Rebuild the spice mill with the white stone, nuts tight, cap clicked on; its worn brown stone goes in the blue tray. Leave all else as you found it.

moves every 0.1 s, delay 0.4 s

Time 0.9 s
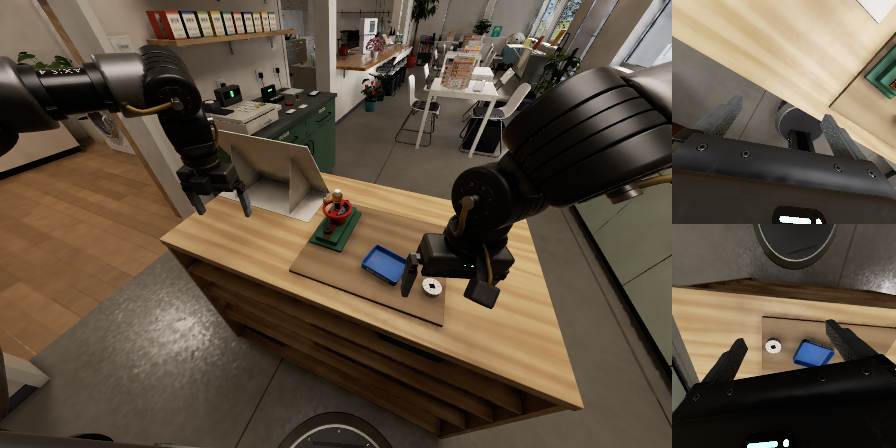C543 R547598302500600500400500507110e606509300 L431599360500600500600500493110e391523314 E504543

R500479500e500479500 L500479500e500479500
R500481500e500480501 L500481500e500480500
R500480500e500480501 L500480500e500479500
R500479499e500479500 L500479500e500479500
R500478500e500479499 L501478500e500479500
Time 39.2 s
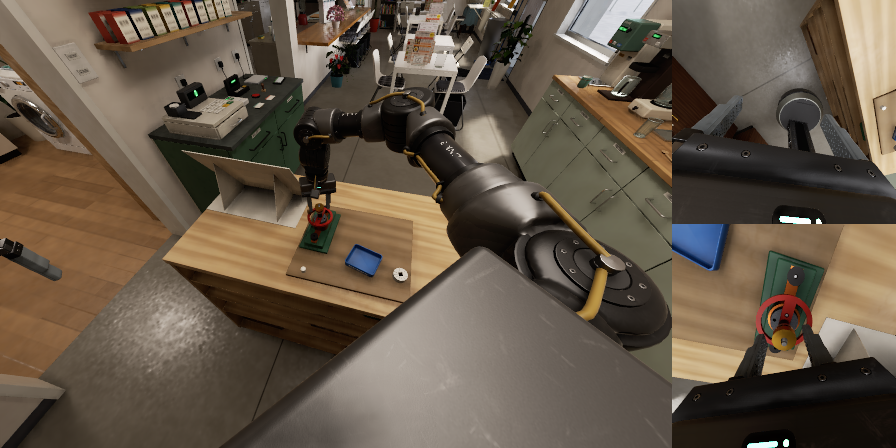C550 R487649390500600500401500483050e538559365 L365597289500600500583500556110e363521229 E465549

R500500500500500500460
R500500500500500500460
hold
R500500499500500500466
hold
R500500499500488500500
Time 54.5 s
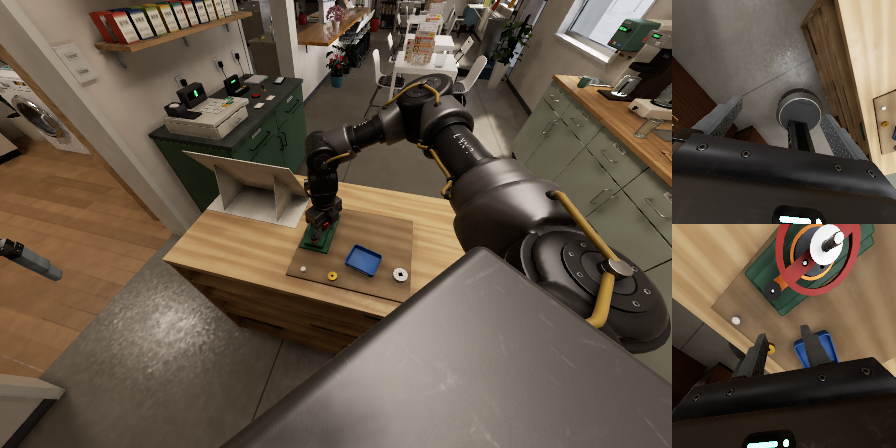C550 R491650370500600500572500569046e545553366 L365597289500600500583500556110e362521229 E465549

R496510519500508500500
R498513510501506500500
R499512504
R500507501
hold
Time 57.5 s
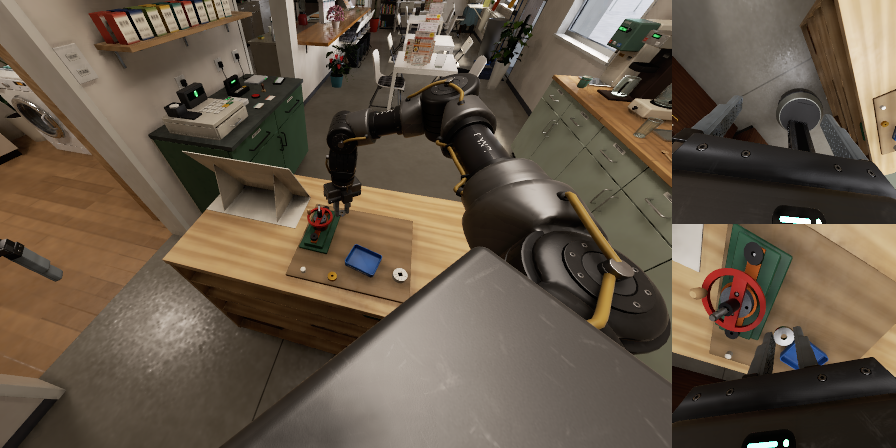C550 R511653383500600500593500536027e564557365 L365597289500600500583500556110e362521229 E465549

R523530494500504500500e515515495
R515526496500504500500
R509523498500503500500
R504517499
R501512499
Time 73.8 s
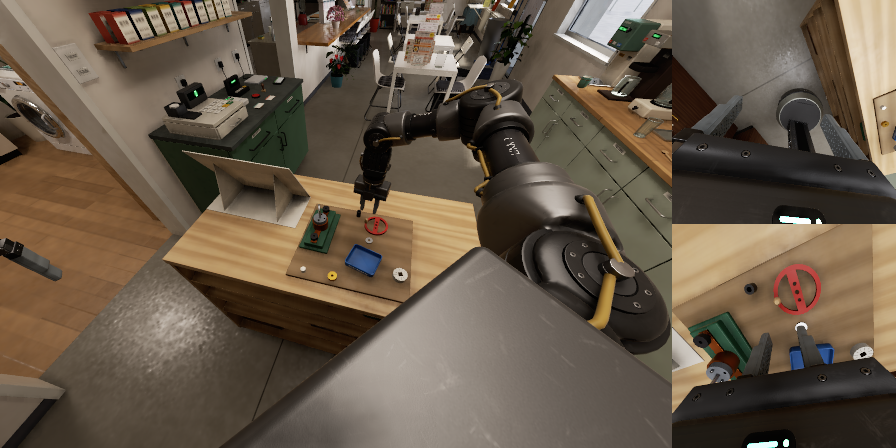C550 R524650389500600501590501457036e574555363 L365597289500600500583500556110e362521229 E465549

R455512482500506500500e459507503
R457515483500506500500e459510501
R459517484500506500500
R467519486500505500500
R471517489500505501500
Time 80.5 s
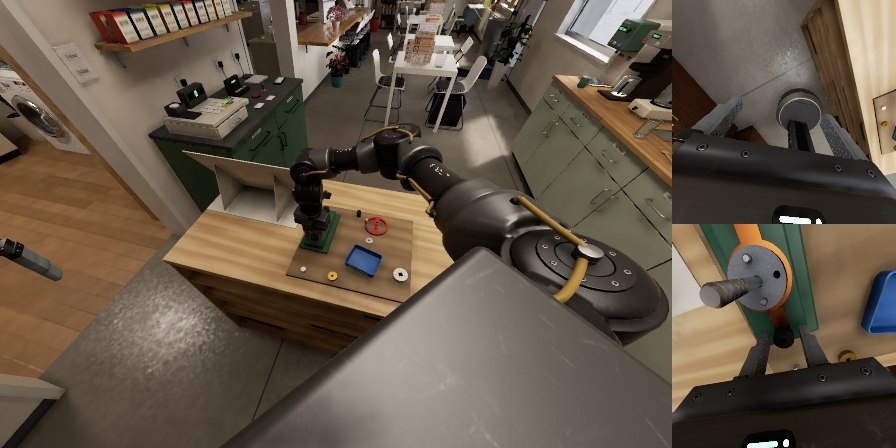C550 R482668372500600500585500447042e537576363 L365597289500600500583500556110e362521229 E465549

R500499500500556500500e500498500
R500500499500556500500e500500500
R500500500500555500500e497495501
R501500500499555500500
R500499500500556500500
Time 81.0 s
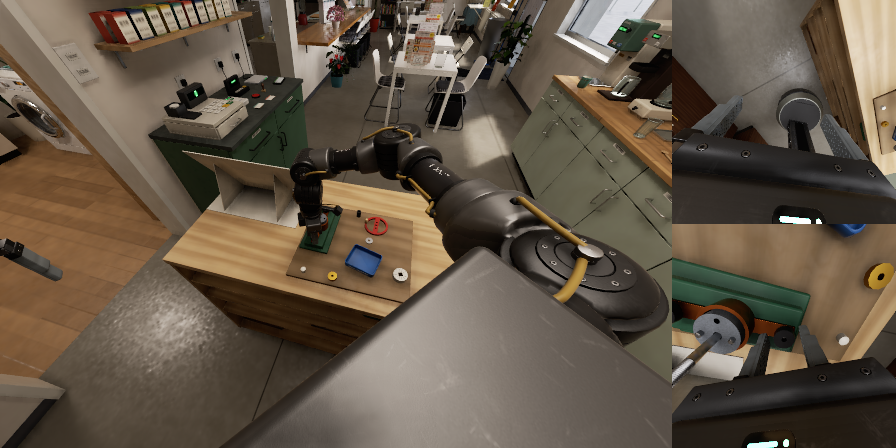C550 R482668372500600500499500400042e537577363 L365597289500600500583500556110e362521229 E465549

R500501499500551500500
R500500500500533500500
hold
R500500500500502500500
hold
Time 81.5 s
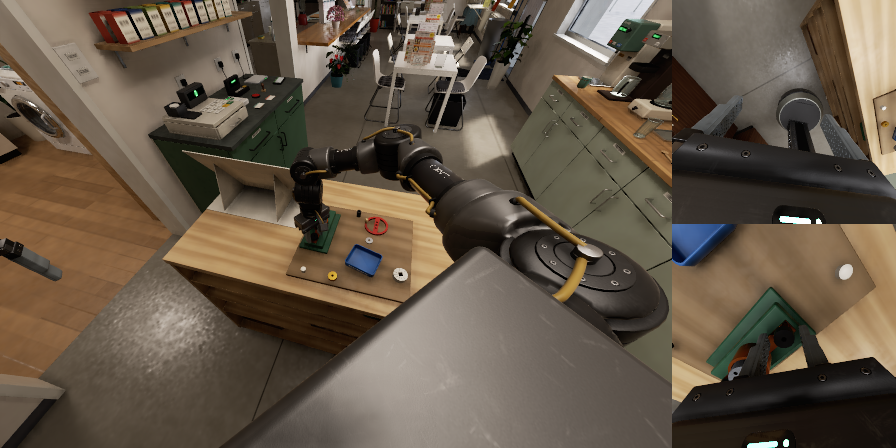C550 R482668372500600500410500456042e537578363 L365597289500600500583500556110e363521229 E465549

hold
R500499500500499500460
R500499500500499500460
R500500500500500500460
R500500500500500500461
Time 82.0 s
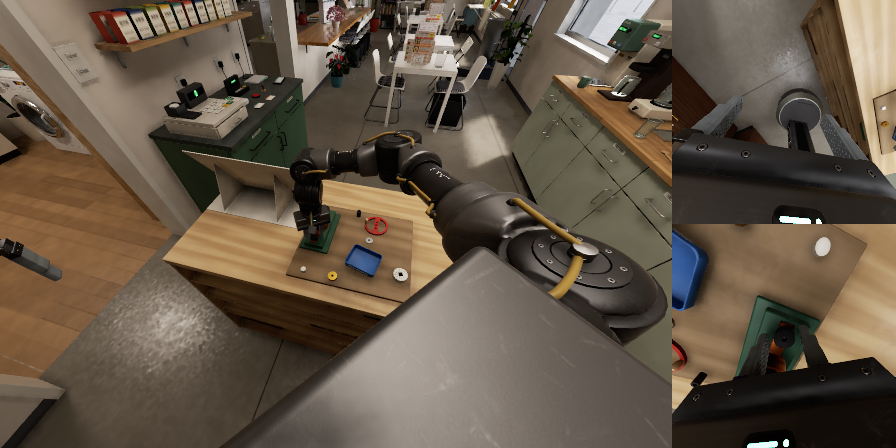C550 R482668372500600500406500467042e537579363 L365597289500600500583500556110e363521229 E465549

hold
hold
R500500500500497500500
R500500500500478500500e500493501
R500500500500457500500
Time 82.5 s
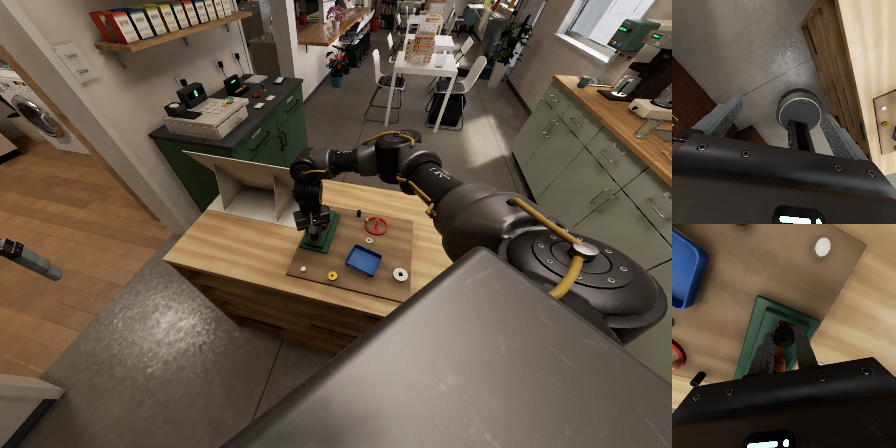C550 R482668372500600500406500466027e537579363 L365597289500600500583500556110e363521229 E465549

R500500500500446500500
R500500500500445500500e496487502
R500500500500445500500
R500500500500445500500
R500500500500445500500
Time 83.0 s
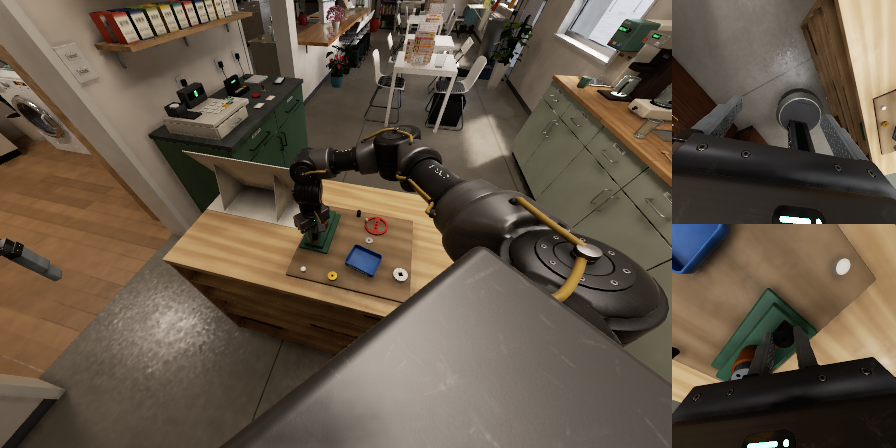C550 R482668373500600500436500423027e537576363 L365597289500600500583500556110e363521229 E465549

R500500500500445500500
R500500500500445500500e496486500
R500500500500445500500
R500500500500445500500
R500500500500445500500
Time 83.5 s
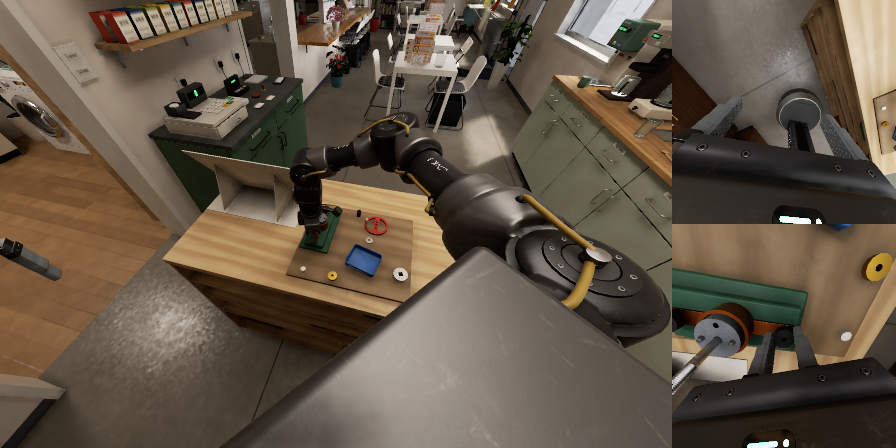C550 R482668372500600500532500405027e535570364 L365597289500600500583500556110e362521229 E465549

R500500500500444500500
R500500500500445500500e492487499
R500500500500446500500
R500500500500445500500e496494499
R500500500500445500500e499499500
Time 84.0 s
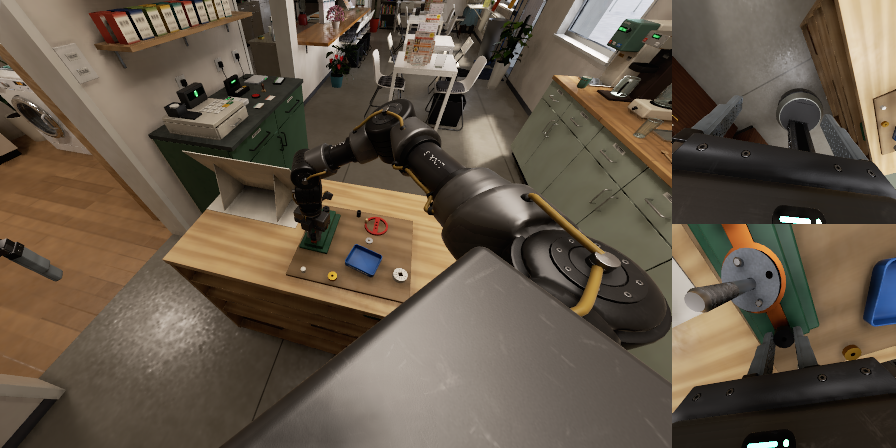C550 R482668372500600500597500478027e532564364 L365597289500600500583500556110e362521229 E465549

R500500500500445500500e499500500
R500500500500445500500e502502499
R500500500500445500500
R500500500500445500500e501500500 Le499501500
R500500500500445500500e501502500
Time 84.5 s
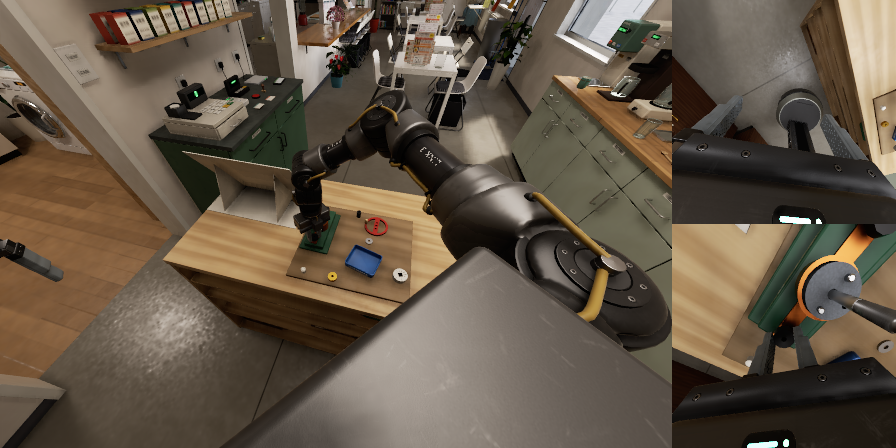C550 R482668372500600500571500571027e529561364 L365597289500600500583500556110e362521229 E465549

R500500500500445500500e500501500
R500500500500444500500e501502500
R500500500500445500500
R500500500500445500500e500500500
R500500500500445500500
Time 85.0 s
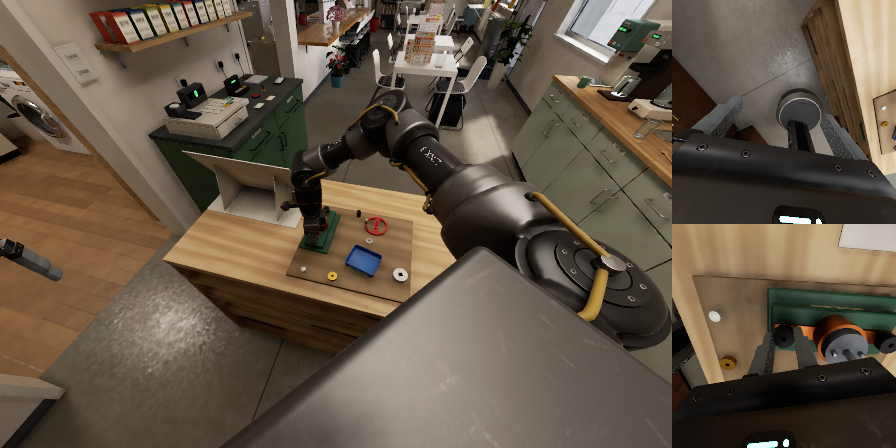C550 R482668373500600500466500594027e529561364 L365597289500600500583500556110e362521229 E465549

R500500500500449500500
R500500500500468500500
R500500500500488500500
hold
hold
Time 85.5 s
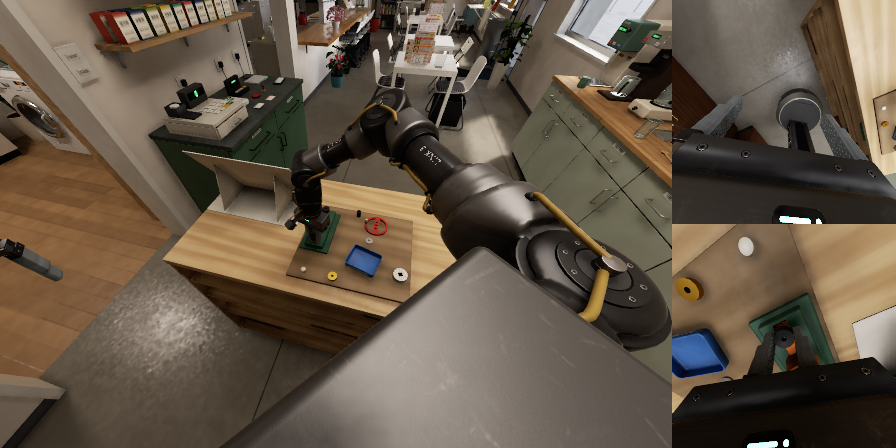C550 R482668373500600500404500527027e528559363 L365597289500600500583500556110e362522229 E465549

R500500500500500500515
hold
hold
hold
R500500500500504500500
R500500499500523500500
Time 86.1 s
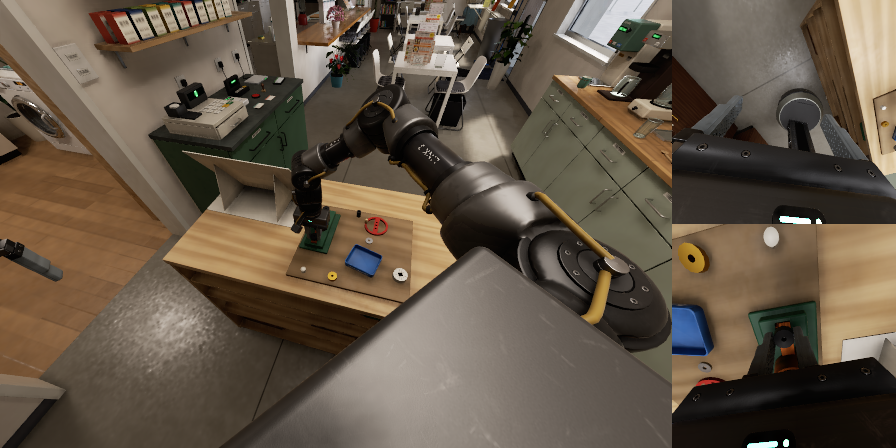C550 R482668372500600500402500522041e528559363 L365597289500600500583500556110e362522229 E465549

R501500500500544500500
R501500500500554500500
R500500500500555500500
R500500499500555500500
R500500500500555500500
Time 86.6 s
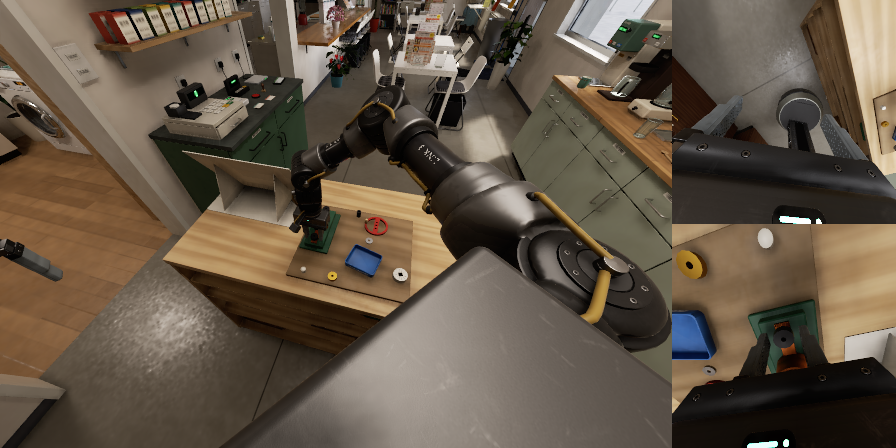C550 R482668372500600500410500544042e530561364 L365597289500600500583500556110e362521229 E465549

R500500500500555500500
R500500500500556500500
R500500500501555500500
R500500500500555500500e503508500
R500500500500555500500
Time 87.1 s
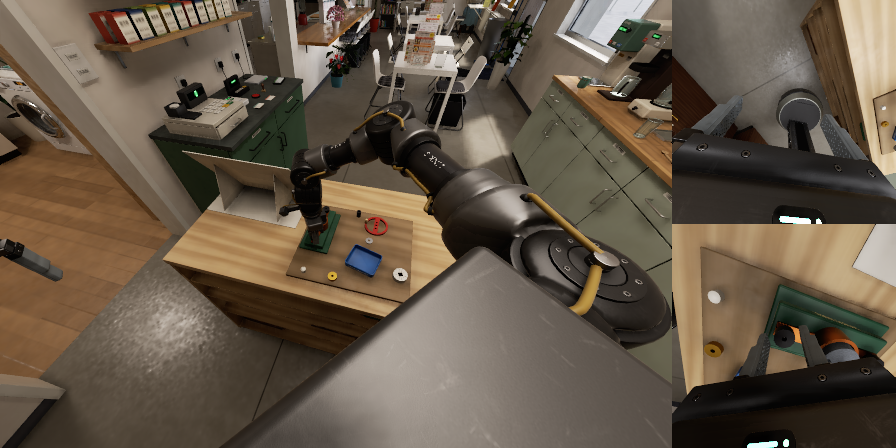C550 R482668372500600500491500600042e534568364 L365597289500600500583500556110e362521229 E465549

R500500500500555500500
R500500500500555500500
R500500500500555500500
R500500499500555500500e499502500
R500500499500555500500
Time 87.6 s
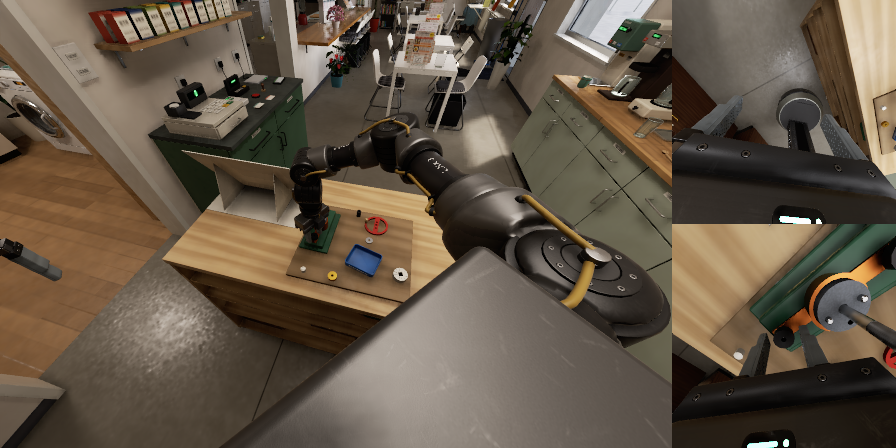C550 R482668372500600500581500559042e536573364 L365597289500600500583500556110e362521229 E465549

R500499500500555500500e500499500
R501500500500555499500
R500499500500556500500e499499500
R500501499500556500500e500499500
R500500500500555500500e500498500
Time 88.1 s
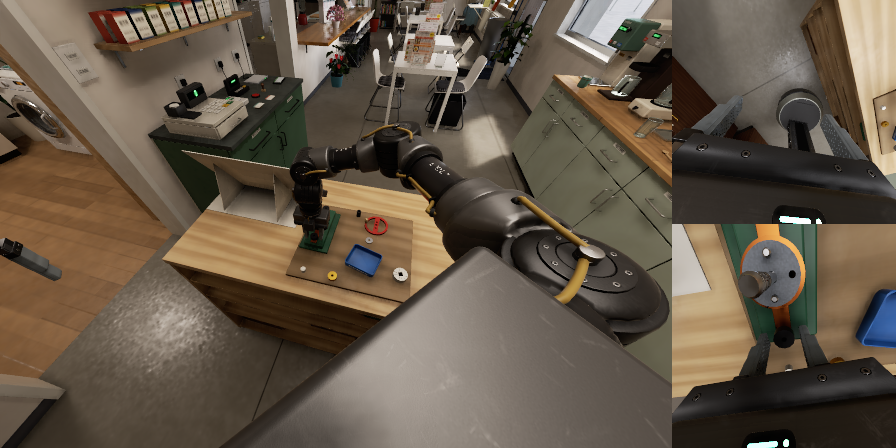C550 R482668372500600500588500453042e537576363 L365597289500600500583500556110e362521229 E465549

R500500500500556500500e499500500
R500499500500556500500e500499500
R500500500500555500500e500499500
R500500500500555500500e500498500
R500500500500555500500e500500500
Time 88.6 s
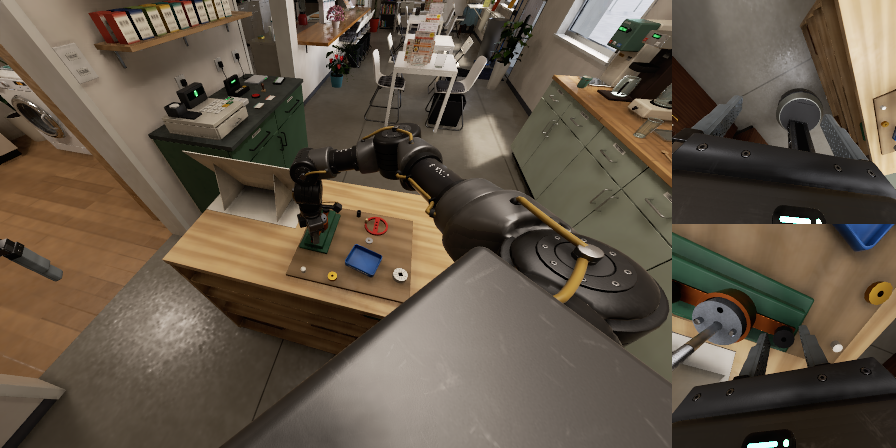C550 R482668372500600500504500400042e537576363 L365597289500600500583500556110e362521229 E465549

R500500500500555500500
R500500499500552500500
R501500500500532500500
R501500500500512500500
hold
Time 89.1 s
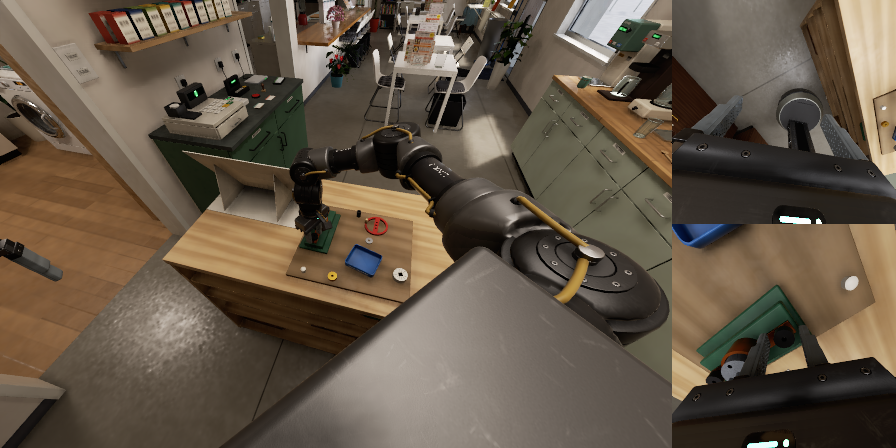C550 R482668373500600500423500436042e537576363 L365597289500600500583500556110e362521229 E465549

hold
R500500500500500500460
R500500500500500500460
R500500500500500500460
R500500500500500500471
R500499500500496500500
